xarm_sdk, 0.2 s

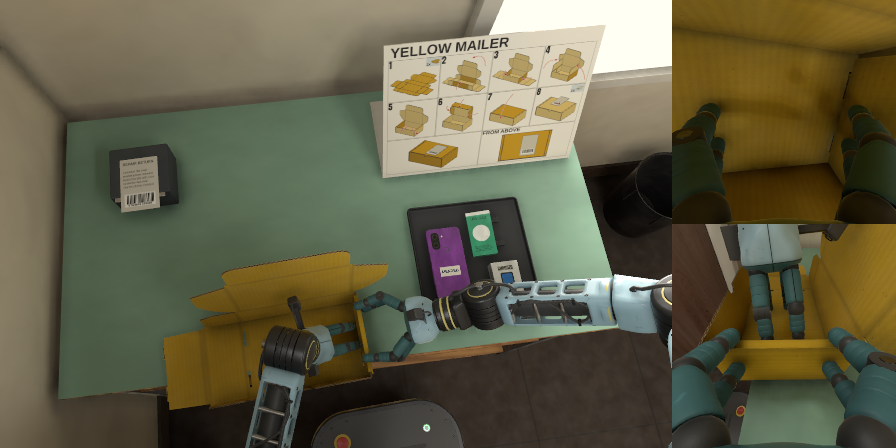R 358 51 71, -1 91 -40, 100 1 0, 80, tips 18 -48 131, 19 48 131, -19 47 131, -19 -48 130. L 351 143 31, 10 -22 -97, 10 -97 23, 112, tips 18 66 131, 19 -66 131, -19 -68 130, -19 68 131. Base. Camera 236 149 1104, 31 -7 -95, -17 -99 1
right.set_servo_cartesian([358.0, 50.5, 70.9, 179.9, -66.2, 90.6])
right.set_gripper_position(606)
right.move_thumb(18.4, -47.8, 131.3)
right.move_index(18.6, 48.0, 130.8)
right.move_middle(-18.6, 46.9, 130.7)
right.move_ring(-18.6, -47.9, 130.2)
left.set_servo_cartesian([351.3, 143.4, 31.3, 166.8, -4.1, 6.9])
left.set_gripper_position(850)
left.move_thumb(18.3, 66.5, 130.9)
left.move_index(18.6, -66.3, 131.0)
left.move_middle(-18.6, -68.4, 130.0)
left.move_ring(-18.6, 67.6, 130.5)
base.move(0.0, 0.0, 0.0)

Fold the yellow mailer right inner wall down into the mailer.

right.set_servo_cartesian([357.0, 58.2, 67.6, 180.2, -67.1, 90.2])
right.set_gripper_position(603)
right.move_thumb(18.1, -47.4, 131.2)
right.move_index(18.6, 46.9, 131.3)
right.move_middle(-18.6, 47.3, 131.3)
right.move_ring(-18.6, -47.6, 130.9)
left.set_servo_cartesian([351.0, 133.5, 24.7, 166.3, -4.5, 7.0])
left.move_thumb(18.3, 66.6, 130.9)
left.move_index(18.6, -66.7, 131.0)
left.move_middle(-18.6, -68.7, 129.9)
left.move_ring(-18.6, 97.4, 109.3)
base.move(0.0, -0.2, 0.0)
